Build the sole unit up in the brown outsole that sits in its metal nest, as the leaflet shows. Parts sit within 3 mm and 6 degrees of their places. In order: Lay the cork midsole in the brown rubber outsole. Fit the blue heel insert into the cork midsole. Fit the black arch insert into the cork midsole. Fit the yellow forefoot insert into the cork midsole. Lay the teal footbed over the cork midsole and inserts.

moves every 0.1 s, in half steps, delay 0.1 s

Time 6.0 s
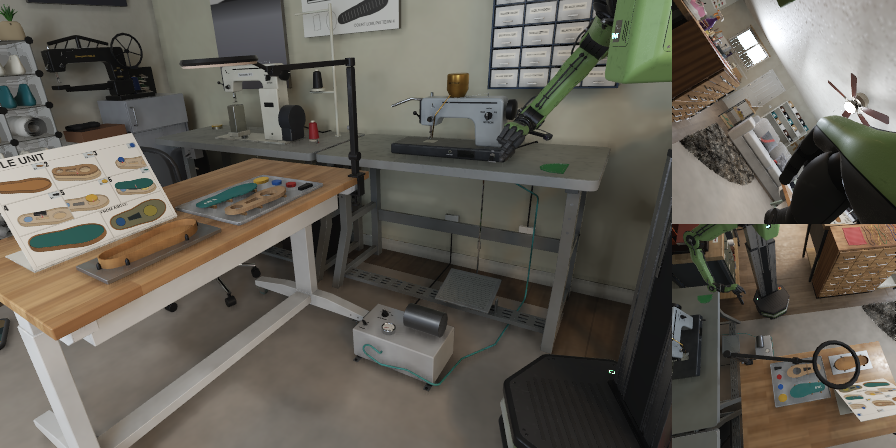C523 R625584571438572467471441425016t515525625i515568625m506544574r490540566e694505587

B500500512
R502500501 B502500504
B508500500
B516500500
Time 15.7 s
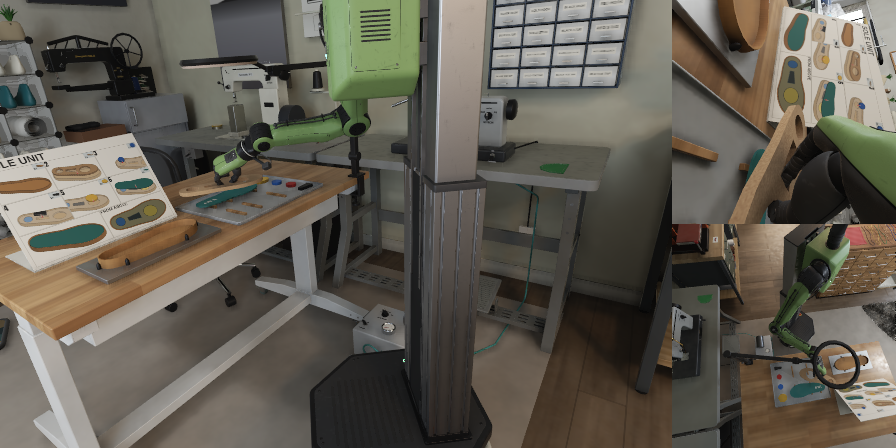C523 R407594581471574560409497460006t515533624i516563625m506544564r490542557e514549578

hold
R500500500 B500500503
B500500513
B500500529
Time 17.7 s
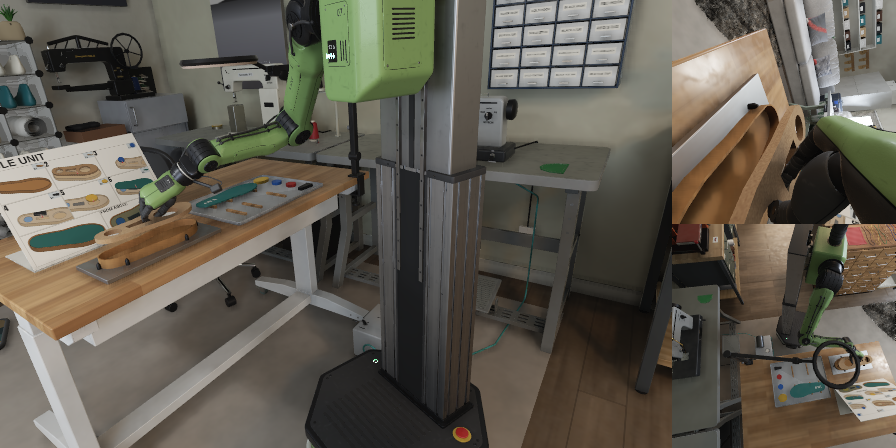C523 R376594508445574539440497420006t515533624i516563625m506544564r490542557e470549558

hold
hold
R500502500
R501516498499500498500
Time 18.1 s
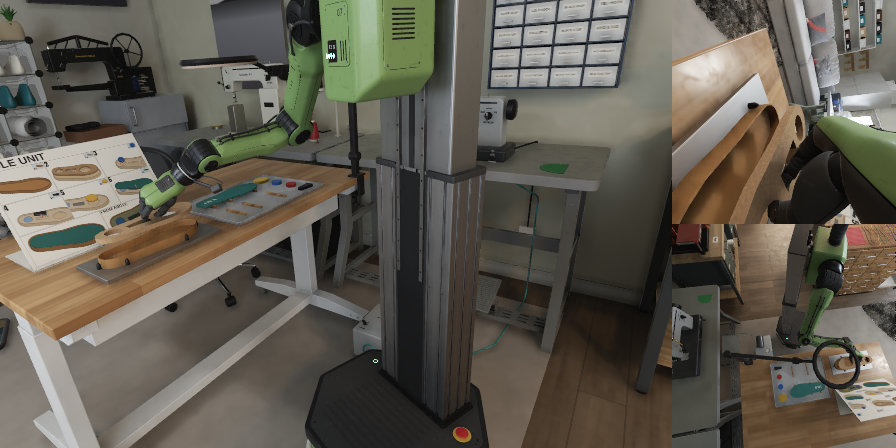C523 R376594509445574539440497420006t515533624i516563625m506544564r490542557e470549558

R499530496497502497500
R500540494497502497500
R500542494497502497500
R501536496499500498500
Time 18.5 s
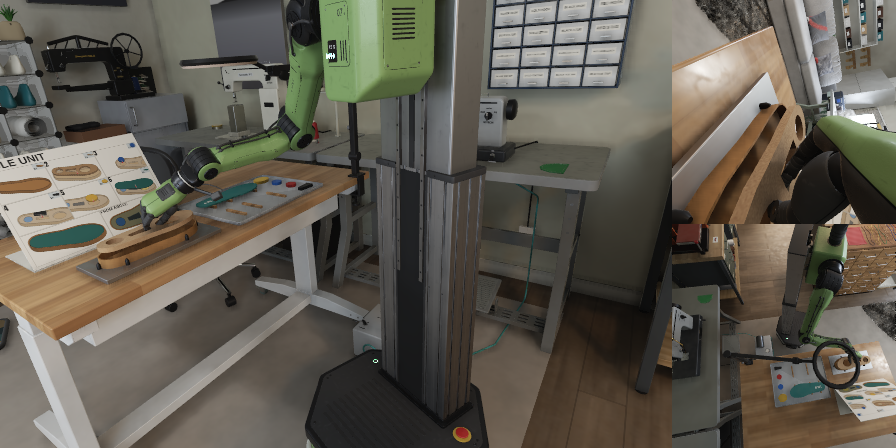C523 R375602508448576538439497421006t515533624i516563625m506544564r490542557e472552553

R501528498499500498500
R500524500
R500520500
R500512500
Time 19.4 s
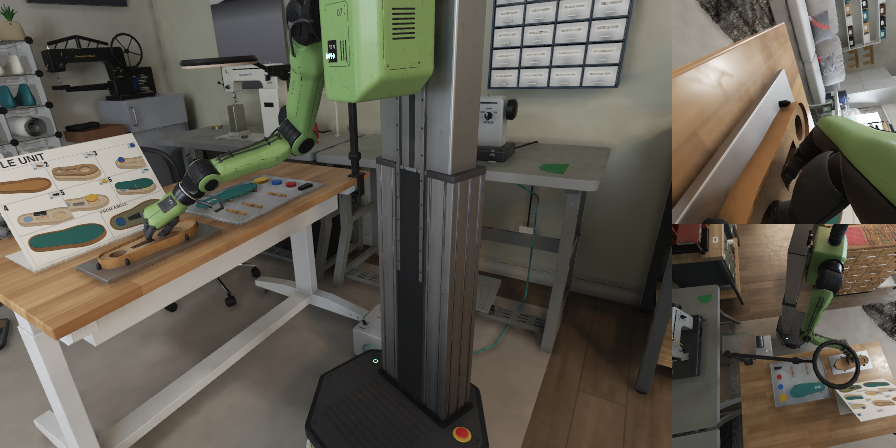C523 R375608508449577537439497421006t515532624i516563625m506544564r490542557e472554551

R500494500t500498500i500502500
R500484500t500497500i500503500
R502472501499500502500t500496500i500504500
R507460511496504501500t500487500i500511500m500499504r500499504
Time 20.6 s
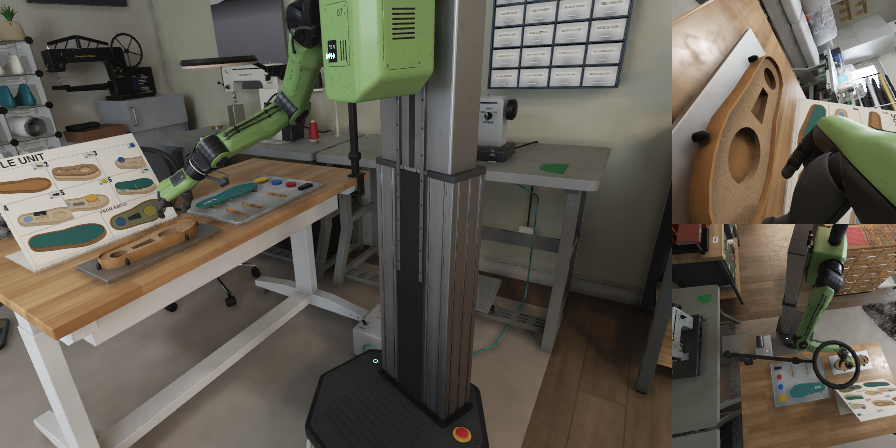C523 R382598530464583544421498439028t515517624i515577625m506543574r490540566e468534572

hold
hold
hold
B500500496
B500500485
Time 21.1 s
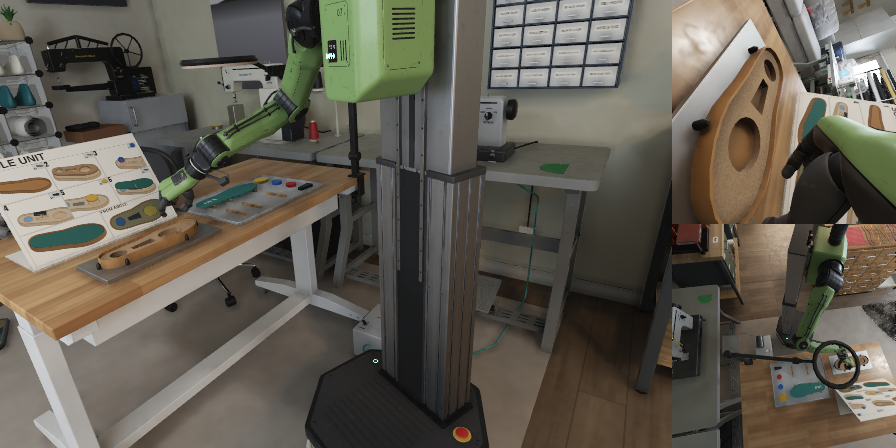C523 R382598531465582544421499439028t515517624i515577625m506543574r490540566e468534573

B500500468
R501500502500502500500 B500500452
B500500441
R501498502 B500500433
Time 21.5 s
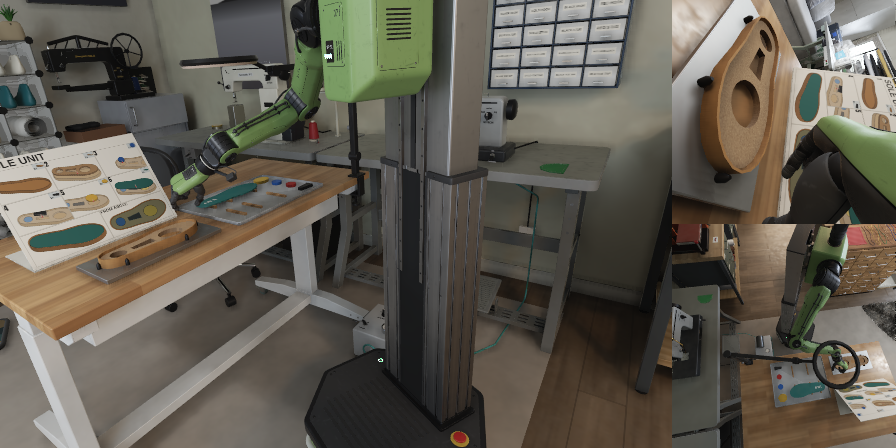C523 R391599554473583549412499453028t515517624i515577625m506543574r490540566e480534580

B500500430
B500500432
R500500500 B501500438
B501500447
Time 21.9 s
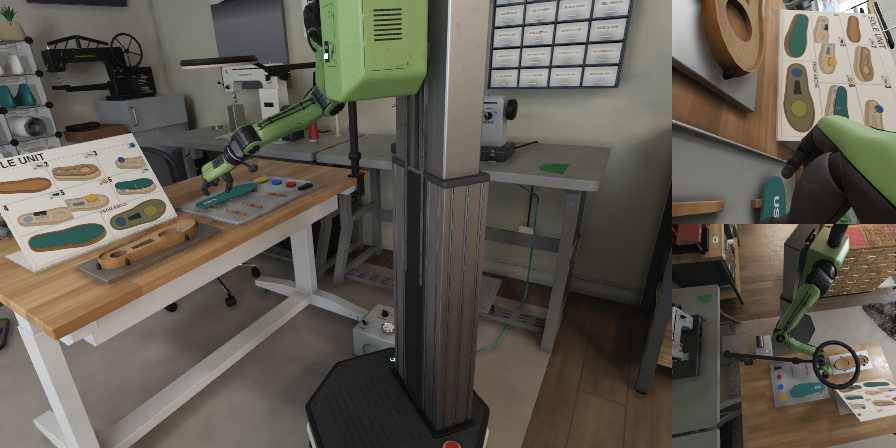C523 R407598580483582554404499471028t515517624i515577625m506543574r490540566e501534589

B500500460
R499500498 B500500477
hold
R497500495
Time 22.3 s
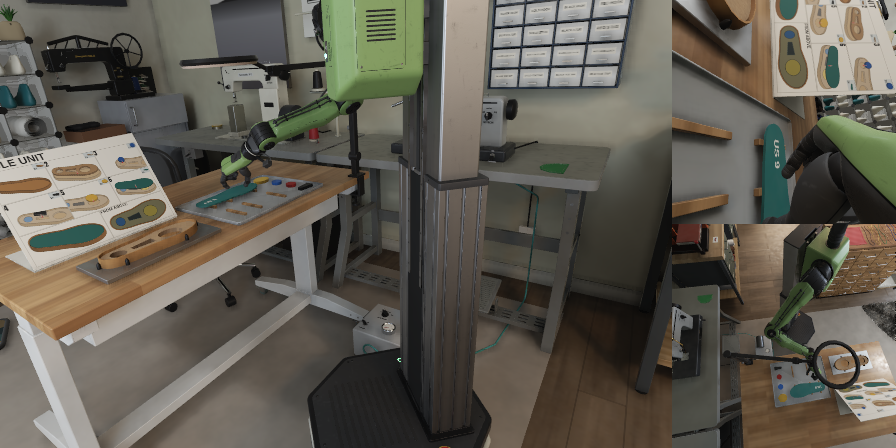C523 R414598587486583555403499477028t515517624i515577625m506543574r490540566e509534591

R497500497
hold
hold
R504500516498506501500
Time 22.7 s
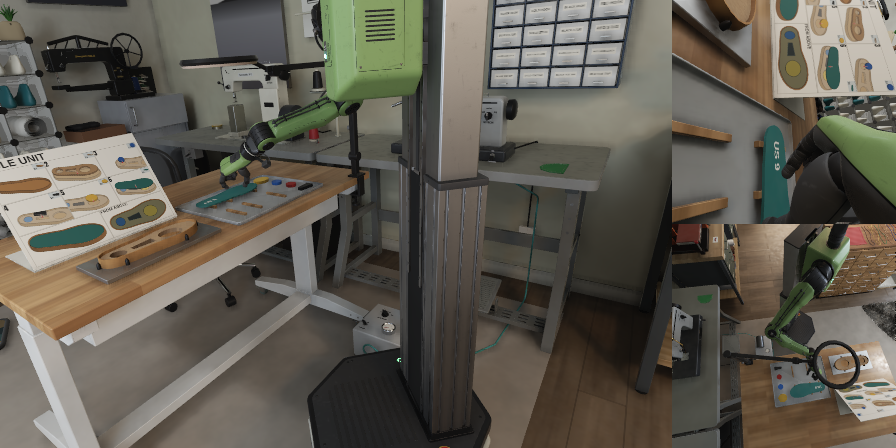C523 R413598587486582555403499477028t515517624i515577625m506543574r490540566e509534590

R508502536495514503500
R516502559493522502500
R521504575496528501500
R527502585500530500500
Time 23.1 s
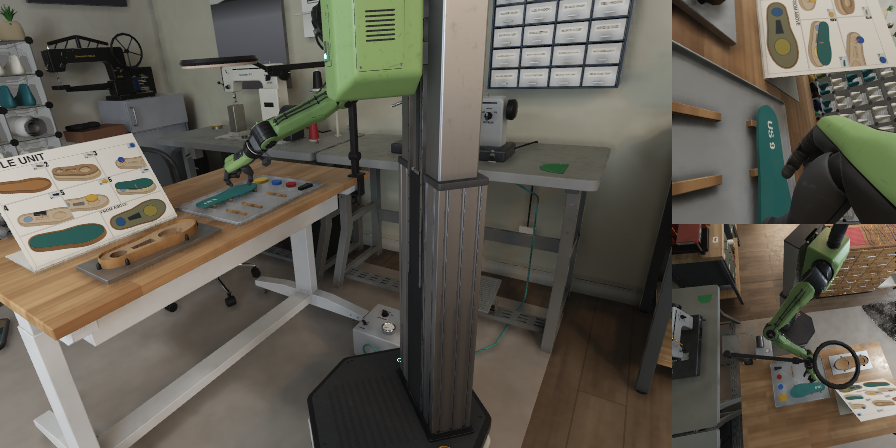C523 R416599598493584553400497491028t515517624i515577625m506543574r490540566e508527595

R531502591502532499500
R536502590507532496500
R539502587512532495500
R541500585514530494500
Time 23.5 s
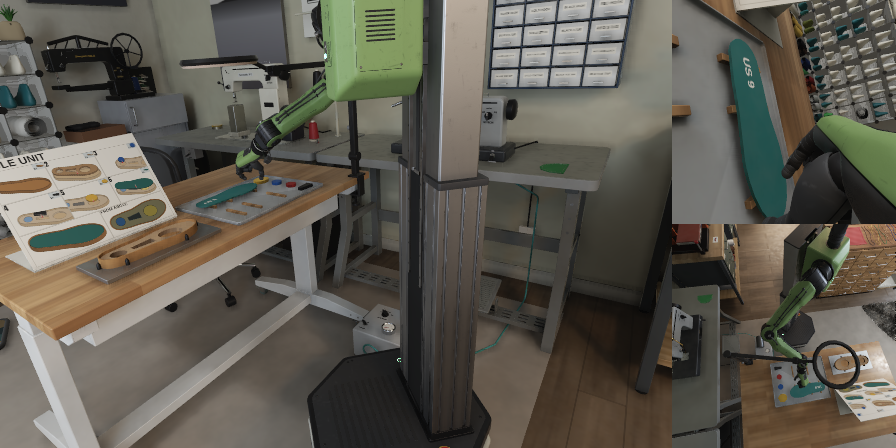C523 R424600618508582557401499515028t515517624i515577625m506543574r490540566e506520599

R541502585517530492500
R543504580515528492500
R540506570512524495500
R530508553507518498500
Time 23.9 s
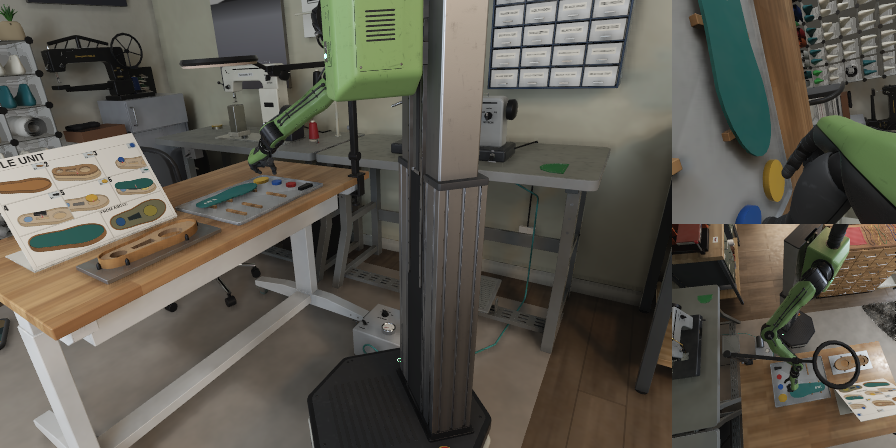C523 R435601636525575562407501536028t515517624i515577625m506543574r490540566e506520599

R520510531502510501500
R509506513499504502500
hold
hold
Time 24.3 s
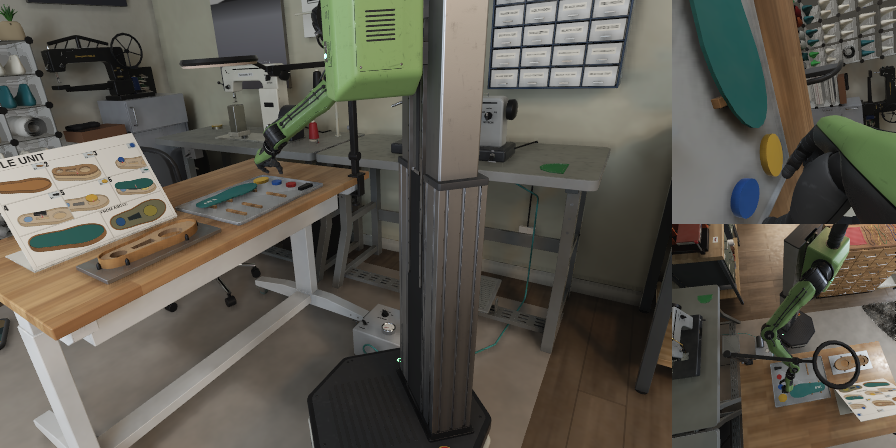C523 R437602639526575560408501539028t515517624i515577625m506543574r490540566e506521599

R500500500
hold
R501510502496498501500
R505524504493498504500
R505532504490498505500
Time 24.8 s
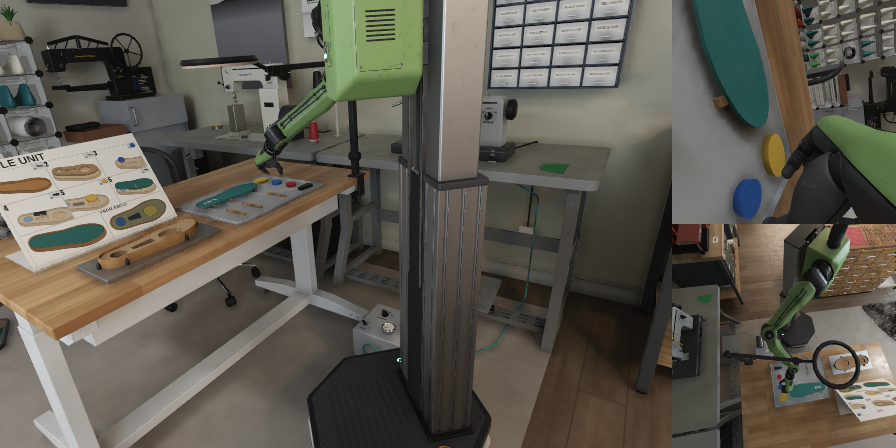C523 R437605640525577559408501538028t515517624i515577625m506543574r490540566e507522598

R505534504490500505500
R503530505493502504500
R499524502495504503500
R498512499
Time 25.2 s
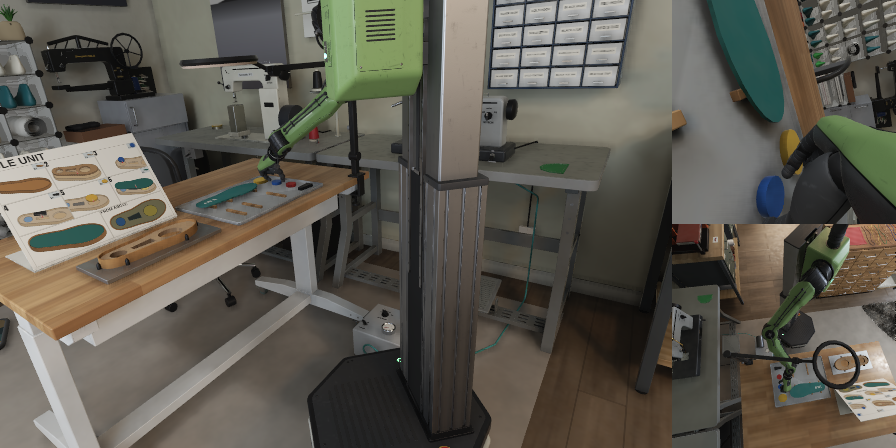C523 R438612640523581553408500540028t515517624i515577625m506543574r490540566e507527595

hold
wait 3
Rt500505500i500495500
hold
Ri500495500
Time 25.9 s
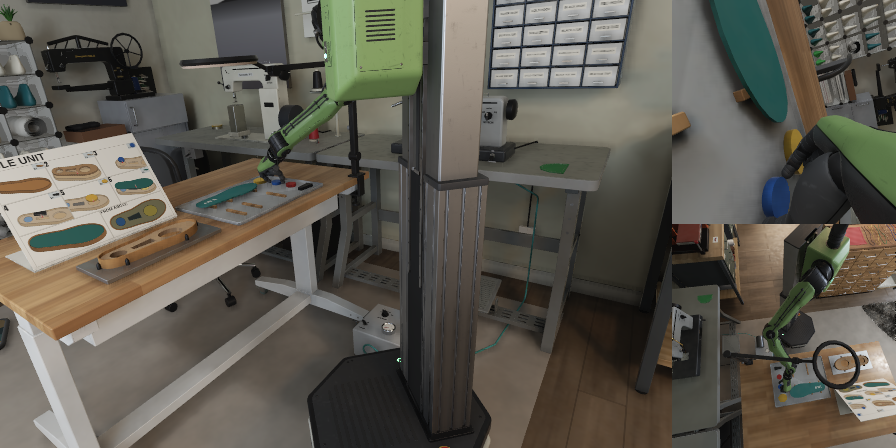C523 R438612640523581553408500540025t515519624i515575625m506543574r490540566e507527595

Rt500504500i500494500
Rt500502500i501496499
Rt500506499i501492498m500500498r500500498
Rt501511498i502489498m500500497r500500497
Ri501490498m500500497
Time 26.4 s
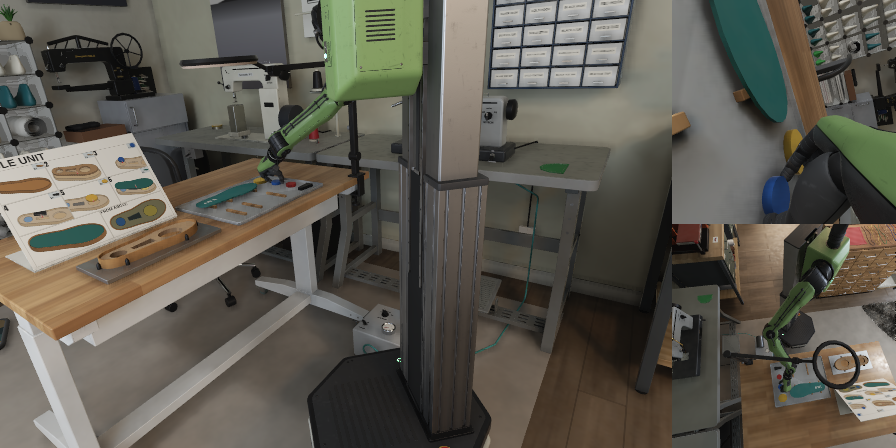C523 R438612640523581553408500540022t515521624i515571625m506543573r490540565e507527595

R500492500502500501500t501512498i501489498m500500497r500500497
R501476498505502497500m500500497r500500497
R492462485507498496500m500500497
R478454462510494495500m500500497r500500497
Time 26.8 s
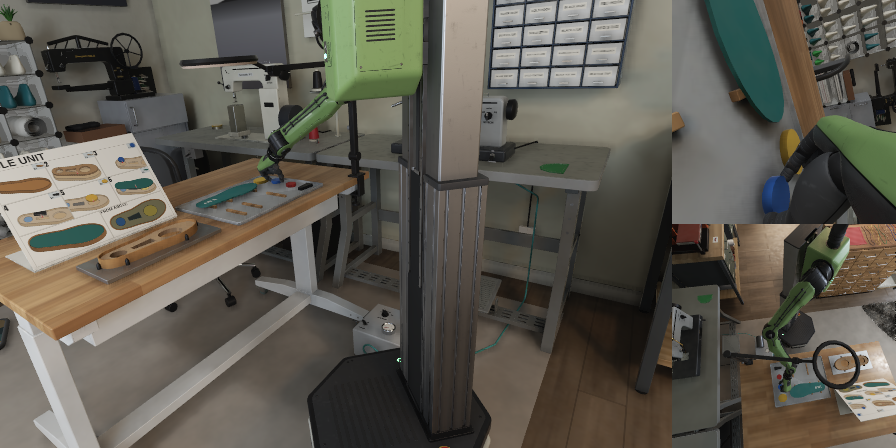C523 R437607639524579556408500539021t515521624i515571625m506543568r490540561e507524597

R462458439506490493500
R451472421501486496500m500500497r500501497
R446482409497482497500
R444488406494480498500
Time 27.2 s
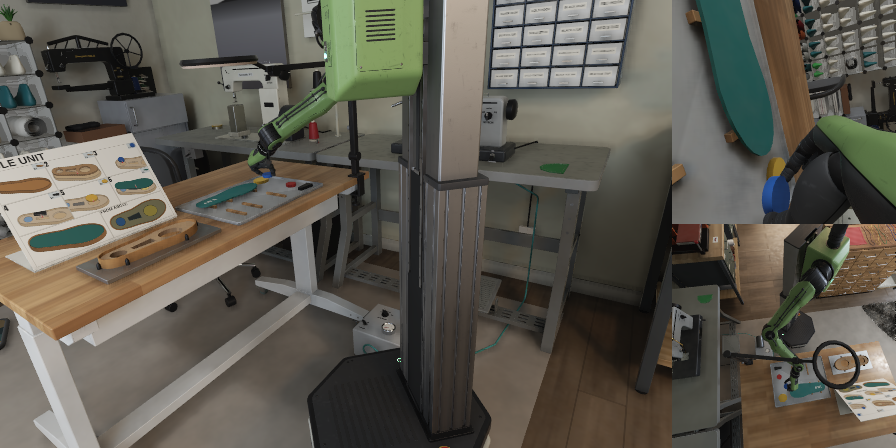C523 R427600623521577560405502530021t515521624i515571625m506543565r490541558e505526596

R446492407492480500500m500501498r500501498
R446494407492480500500
R447492405491480502500
R449492405491478502500
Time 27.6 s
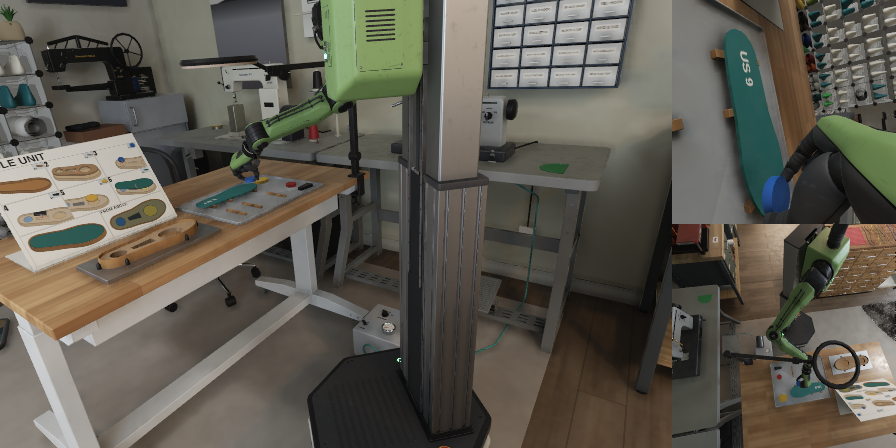C523 R415599603512581558401504515021t515521624i515571625m506544563r490542556e503537588

R449494405491478503500
R449494405491478503500
R449494404491478503500
R451494404491478503500
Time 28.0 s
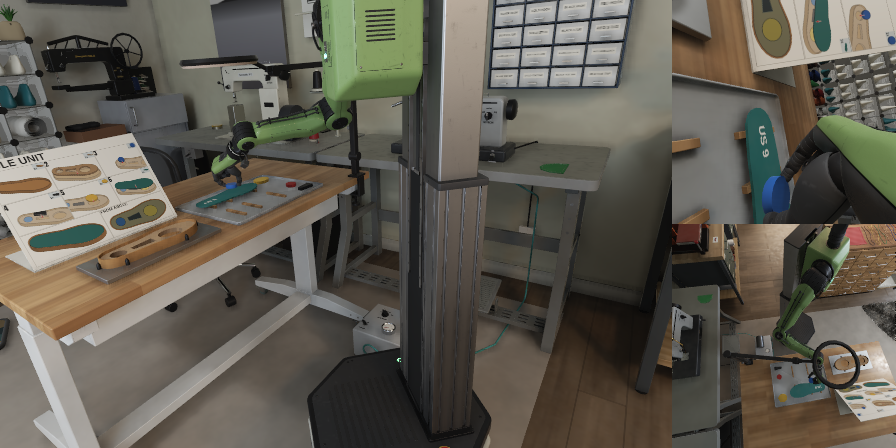C523 R405597585502584554400502501021t515521624i515571625m506544563r490542556e498548577

R454494403491478503500
R454494403493478502500
R454494403493478502500
R454496401493476502500
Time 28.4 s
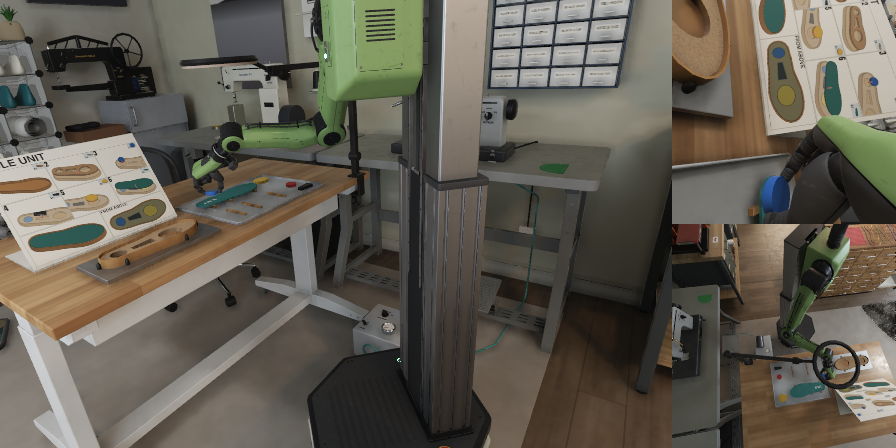C523 R394596565492587549401500484021t515521624i515571625m506544563r490542556e492557563

R454496401495476503500
R454496401495474503500
R457496400497474503500
R457496400497474503500
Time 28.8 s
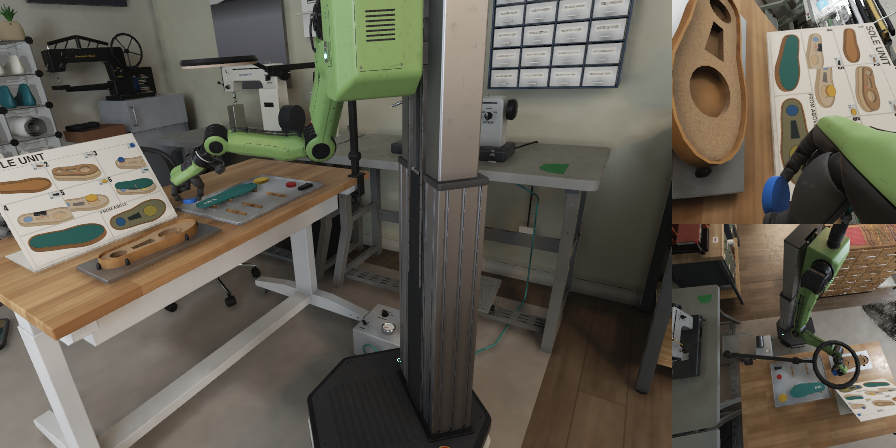C523 R384595544482588544406498467021t515521624i515571625m506544563r490542556e485562546

R459498400499474504500
R459498398501472504500
R459498398503470505500
R459498398505470506500
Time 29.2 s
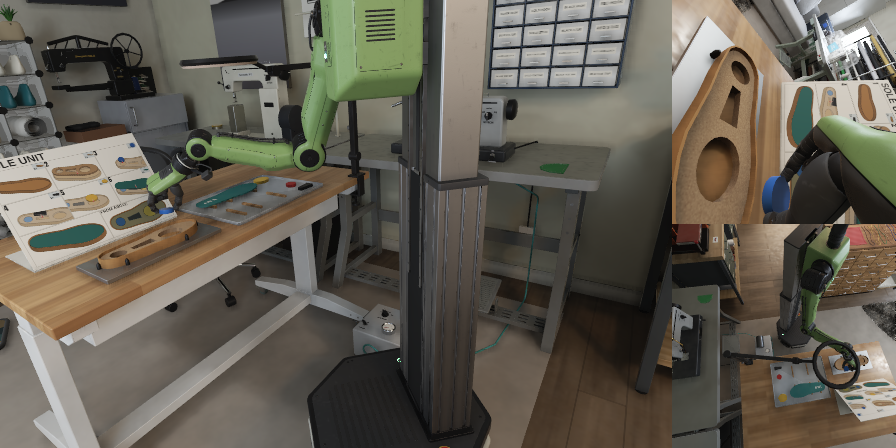C523 R375595522472587539415495448021t515521624i515571625m506544563r490542556e477563530

R462498397505470506500
R462500397507468504500
R463506399509468505500
R466512402511470505500
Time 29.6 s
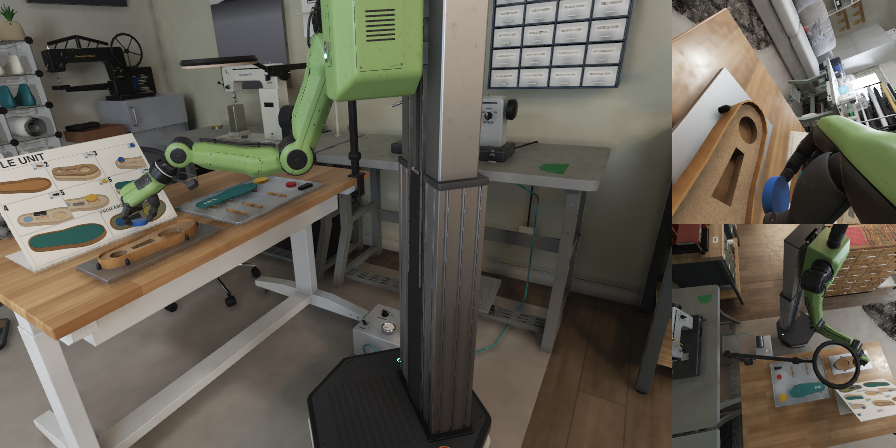C523 R365594501460584536429496430021t515521624i515571625m506544563r490542556e470560515

R475520422509476505500
R484526447506484502500
R493522473504492499500
R499510489
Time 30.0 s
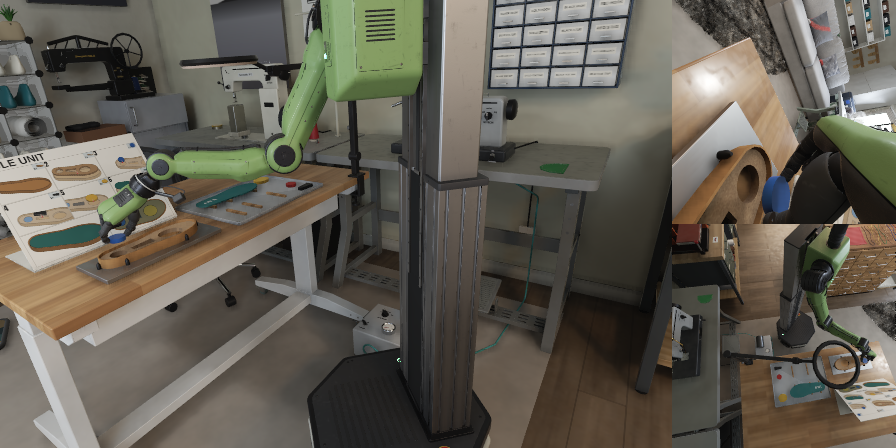C523 R360599486453581534441500419021t515521624i515571625m506544563r490542556e466556508

R501502496
R501500498500500500500
R501500498
R501508496
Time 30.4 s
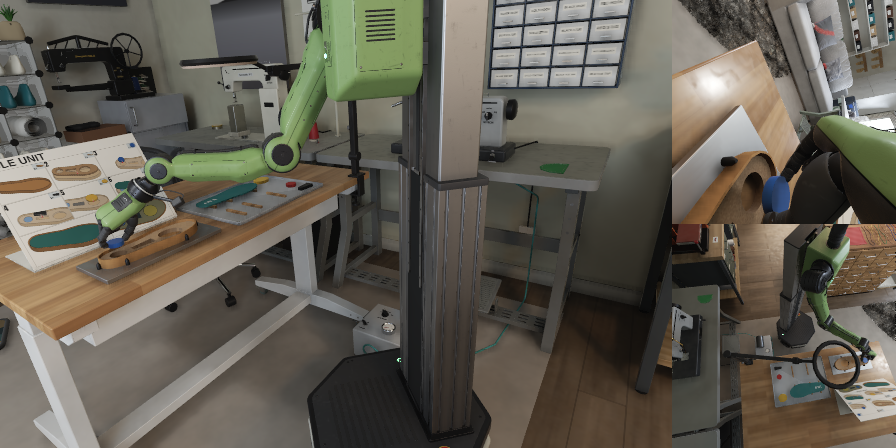C523 R360600486453581534441500419021t515521624i515571625m506544563r490542556e465556508

R504524495
R506530493501500498500
R504524495
R501514498500500500500
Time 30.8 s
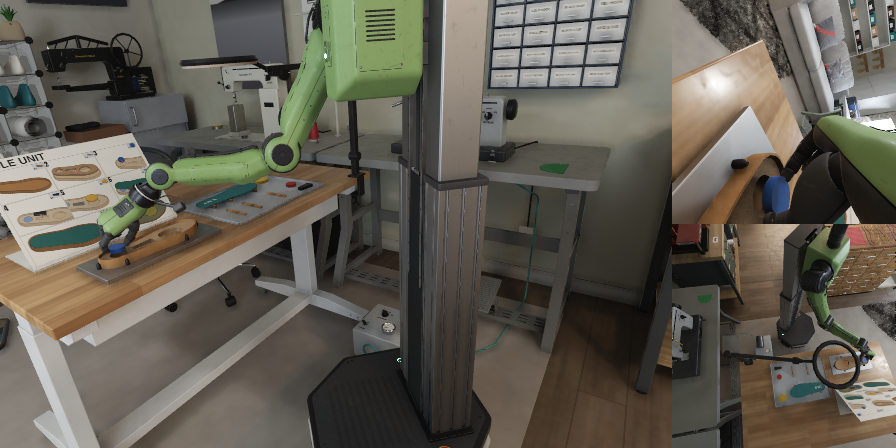C523 R361604485453582534442500419021t515521624i515571625m506544563r490542556e465556507

hold
hold
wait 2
R501500498t501506499i501495499r500501500
R501498498t501500500i500499500r500500499
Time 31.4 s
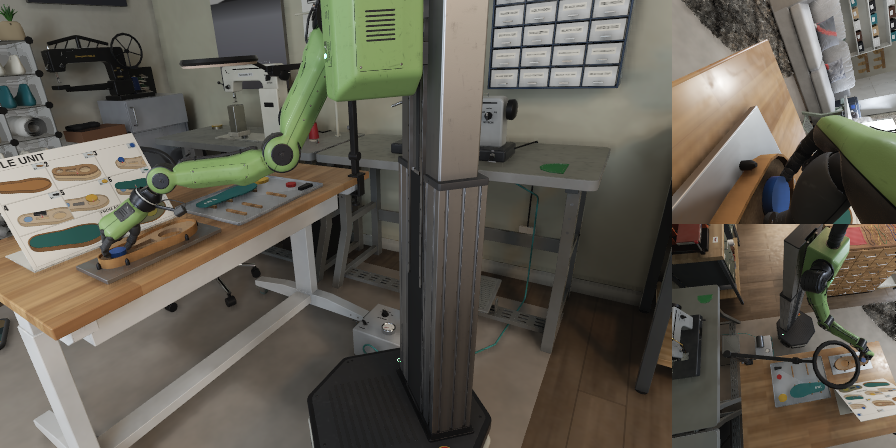C523 R361605485453581534442500419022t515521624i515571625m506544563r490542556e465556507

Rt500498500i500502500r500499500
R500494500t500497500i500503500r500499500
R500478500t500496500i500504500
R500464500499500502500
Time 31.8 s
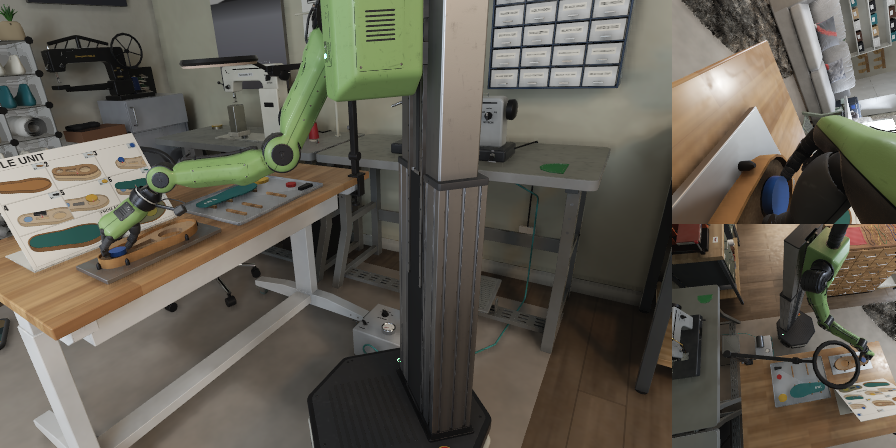C523 R361603485453581534442500419026t515518624i515574625m506544563r490541556e466556507

R502462501i500503500m500499504r500499504
R502468501499500502500t500499500m500500506r500499507
R500480500m500501507r500499507
Rm500500506r500500506
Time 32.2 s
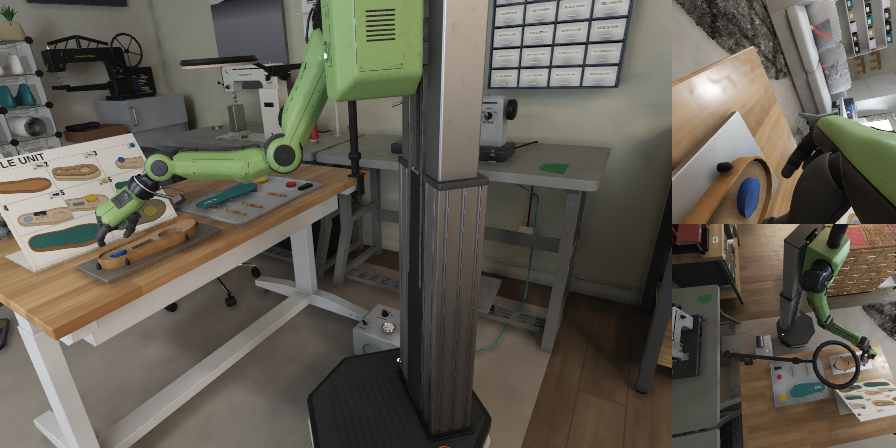C523 R361597485452581533442499419030t515516624i515577625m506544570r490540563e467557507

Rm500499505
R498500499r500500503
Rt500505500i500496500m500500502
R502504499t500512500i500488500
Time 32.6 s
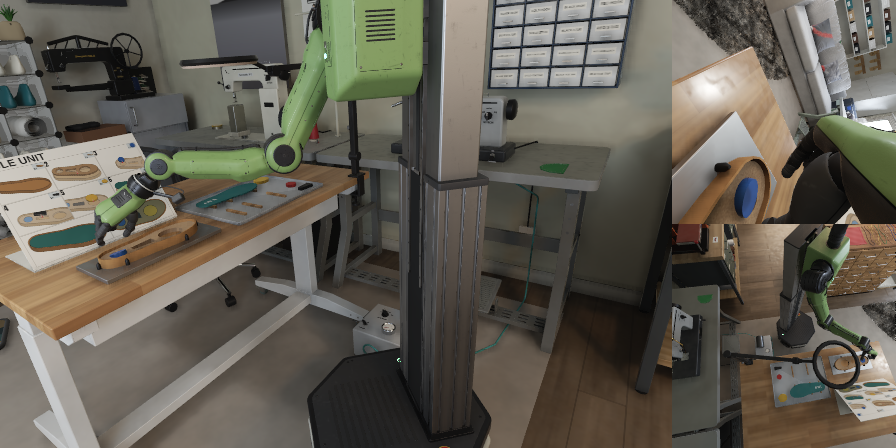C523 R361597485452581533442499419028t515517624i515577625m506543574r490540566e466557507

R507508496t500512500i500488500
R510510495498500499500t500511500i501488500
R507510496t500511500i501489500
R507516496501500498500i500495500
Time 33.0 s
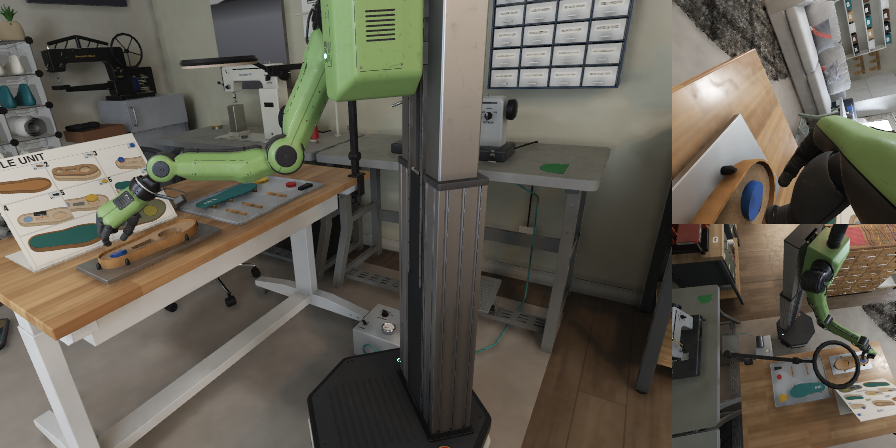C523 R363599484452581533442499419004t515532625i516561626m507544574r490540566e468557507

R507522498t500504500i500495500
R502522499t500502499i500496499
R498520499t501508497i502489497m500500498r500500498
R498516501501500498500t500503499i501497499m499500500r500500499
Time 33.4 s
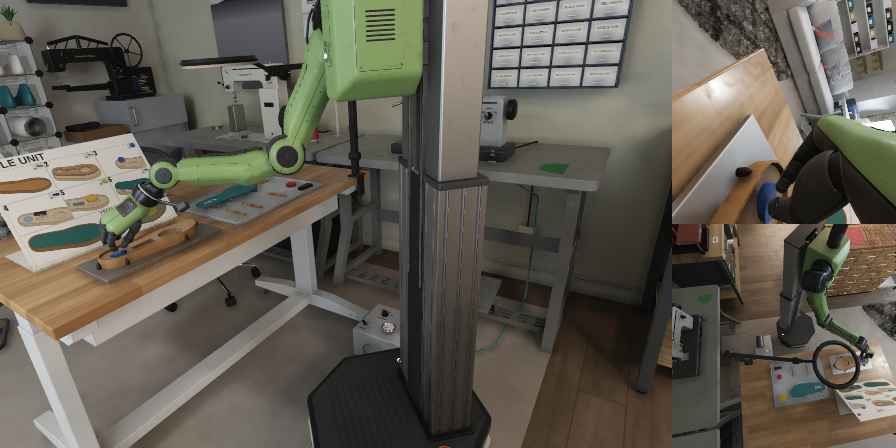C523 R363604484453582533442499419000t516539623i517553624m506544573r490540565e468557507

R498516501t500508498i501493498m500500498r500500498
R498510499t501512496i502490496m500500497r500500497
R500502500i502489495
R500482500499500502500t499496502i499505502m500500502r500500502
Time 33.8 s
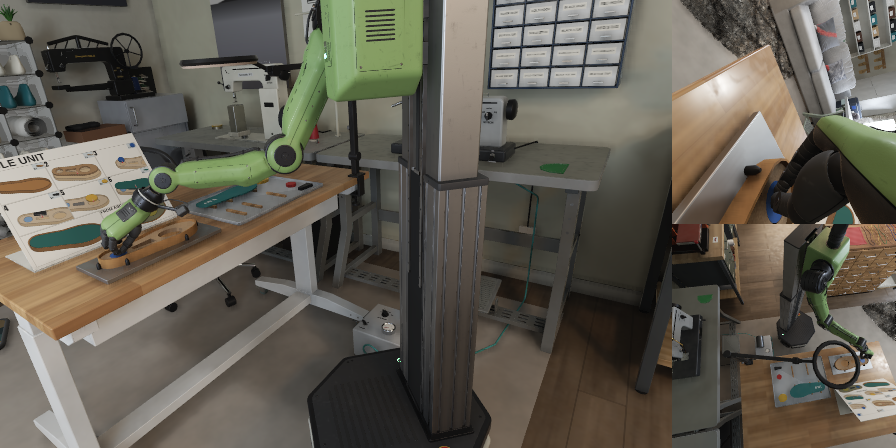C523 R363605484453582533442500419000t516541623i518552624m506544570r490540562e467557507

R502464501t499495502i498506502
R502458501499500502500
R500464500499500502500
R500480500t500499500
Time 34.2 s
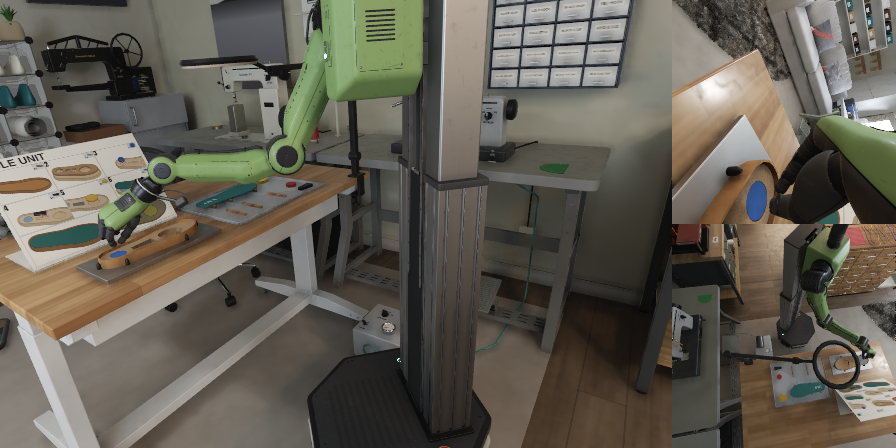C523 R363598484452581533442499419000t515537625i516557626m506544574r490540566e468557507

R500492500
hold
hold
R513500520496508499500t500496500i499504500
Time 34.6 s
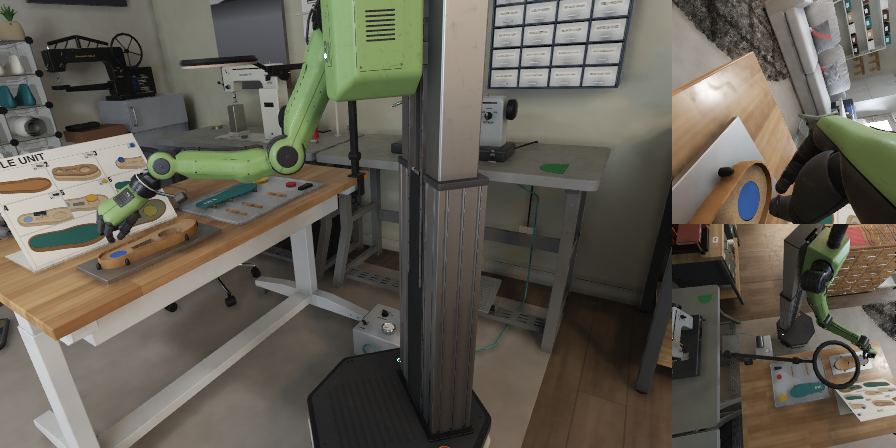C523 R363597484452581533442499419000t515536624i516557626m506544574r490540566e468558507

R527498543492516498500t500488500i499512500
R541496566490522497500i499512500
R548496583488528497500
R554498591486530498500
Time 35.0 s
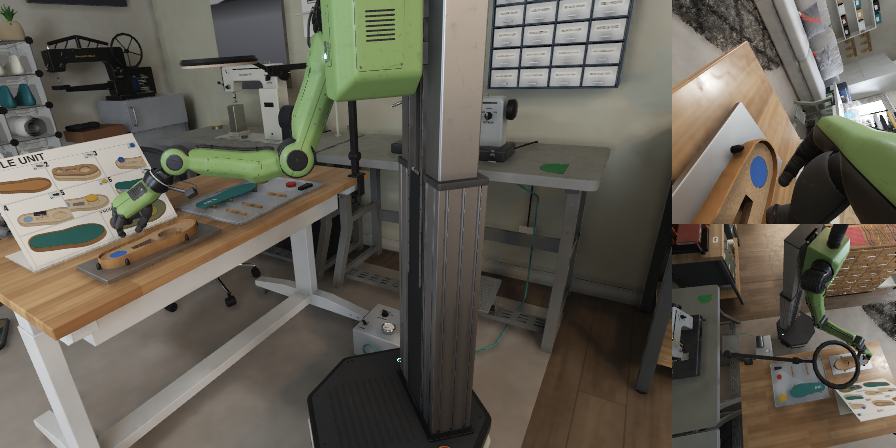C523 R371596497459585533430494429016t515526624i515569626m506544574r490540566e477562515

R557498594488530497500
R559496595490528497500
R559496595492528498500
R559498595495526496500
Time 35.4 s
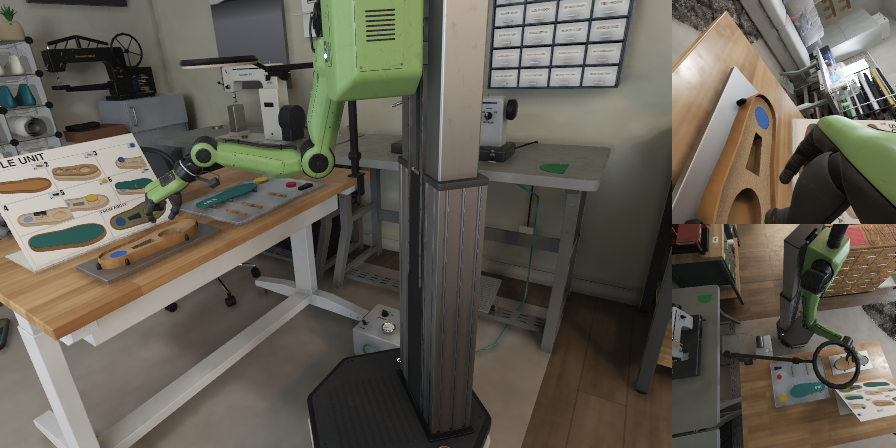C523 R386596519469588535415490448017t515525624i515570626m506544574r490540566e489566530

R559498595497526495500
R560500593497526495500
R561500591500526494500
R562500592500524494500
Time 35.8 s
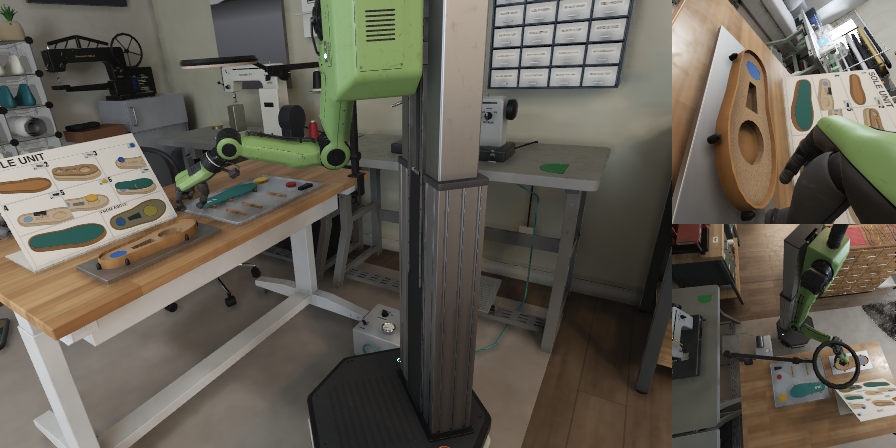C523 R400596538479590538407493465017t515525624i515570626m506544574r490540566e500563549

R562500592502524492500
R563500590505524491500
R562500587505524491500
R564502588505526489500
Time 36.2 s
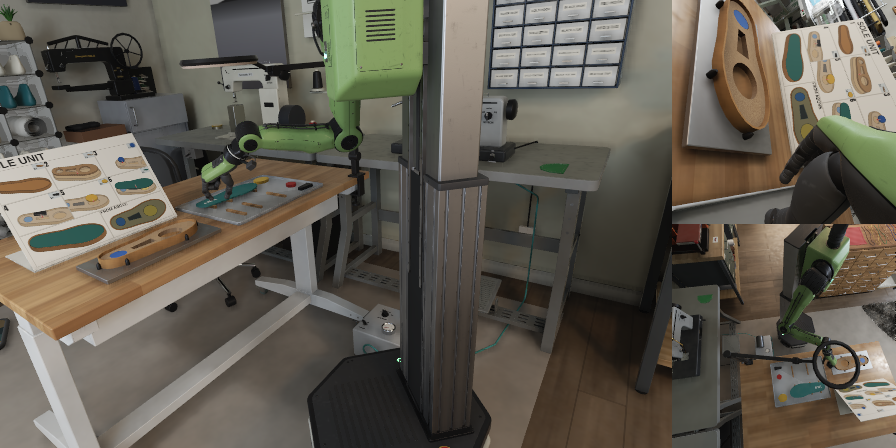C523 R414596558492590543402499482017t515525624i515570626m506544574r490540566e508554569

R564502588507528490500
R564502586509528490500
R564502586509528490500
R567504585509530490500
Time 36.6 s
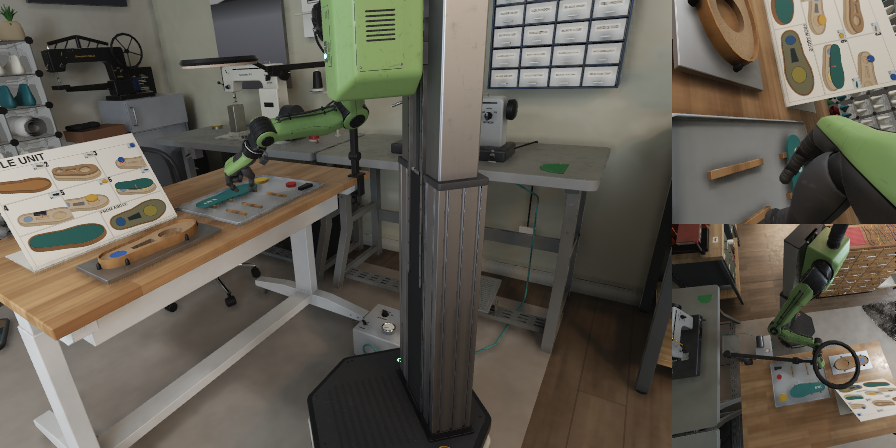C523 R429596577508587548400507503017t515525624i515570626m506544574r490540566e513539586

R567504585511532493500
R567504585512534493500
R569506583512536495500
R570508581513536498500
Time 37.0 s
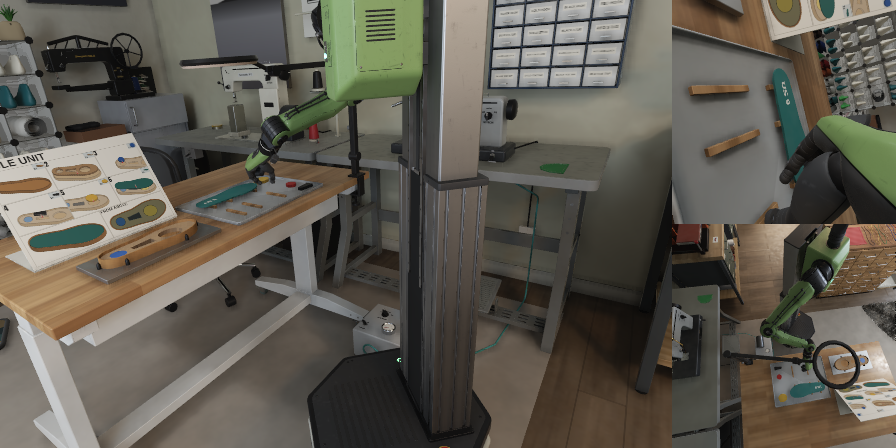C523 R444598595523583551405509529017t515525624i515570626m506544574r490540566e514524597

R572506582513536500500
R572508582512536503500
R572512580510534507500
R571518576505530510500
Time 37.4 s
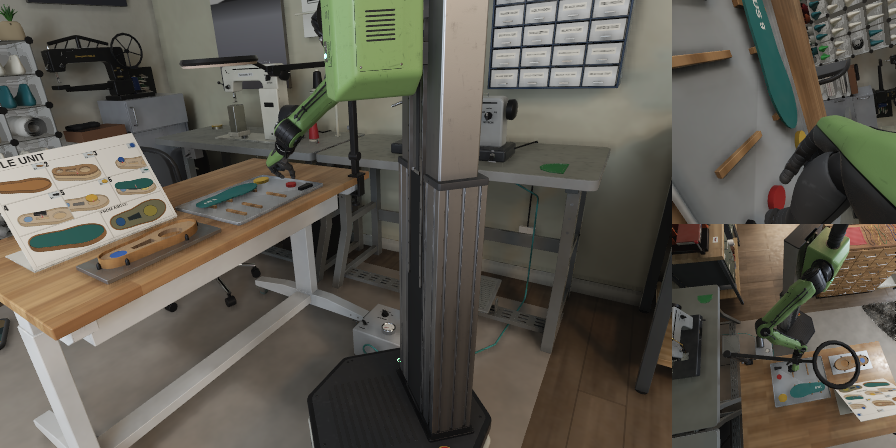C523 R458599610533580551414503550017t515525624i515570626m506544574r490540566e513511602

R564522567501526511500
R541524545495516509500
R519524520491508508500
R505514504493502504500
